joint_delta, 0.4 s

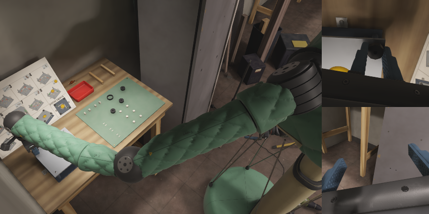R joints -44 21 -20 101 164 -29 -7, 243 -120 693, 80 58 -14, 59 -73 34, 110. L joints 40 55 -28 50 58 -85 -114, 770 868 940, 1 1 -100, 100 -9 0, 25. Torso joints 891. Base. Camera -17 894 1983, 44 -45 -78, -69 -72 3

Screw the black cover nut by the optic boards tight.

L500500500499500500499515 B500500500
